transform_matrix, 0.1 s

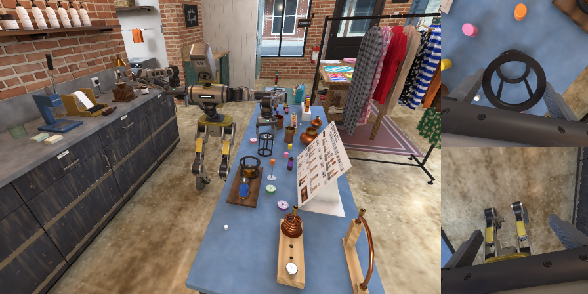R 315 -134 281, 0 0 -100, 0 -100 0, 110. L 369 448 121, 14 4 -99, 30 -95 0, 93. Base. Camera 1556 463 751, -83 -22 -51, -23 97 -4
right matrix: 1.000 -0.001 0.001 0.315 -0.001 -1.000 0.002 -0.134 0.001 -0.002 -1.000 0.281; gripper: 0.110
left matrix: 0.943 0.302 0.141 0.369 0.298 -0.953 0.045 0.448 0.148 0.000 -0.989 0.121; gripper: 0.093
base: 0.000 0.000 0.000

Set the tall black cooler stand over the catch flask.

left matrix: 0.943 0.302 0.142 0.369 0.299 -0.953 0.044 0.448 0.148 0.001 -0.989 0.124; gripper: 0.083
